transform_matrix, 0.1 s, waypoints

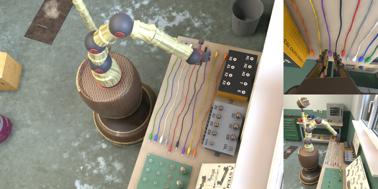R 611 111 53, 23 46 -86, -97 22 -14, 19. Camera 609 -799 1788, -19 35 -92, 98 9 -17
matrix: -0.121 -0.966 0.228 0.611 -0.863 0.215 0.457 0.111 -0.490 -0.141 -0.860 0.053; gripper: 0.019

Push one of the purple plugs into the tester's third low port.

matrix: -0.119 -0.967 0.227 0.618 -0.865 0.213 0.454 0.126 -0.487 -0.142 -0.862 0.039
